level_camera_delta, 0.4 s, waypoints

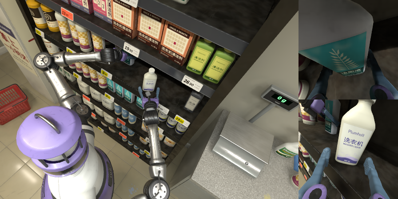R 100 793 625, -4 16 99, 100 0 4, 92. L -37 752 870, 47 50 72, 84 0 -55, 86. Camera 1997, 10 81 57, 99 -13 0

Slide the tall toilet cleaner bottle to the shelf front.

R501506486495498500500 L440496460500519500490
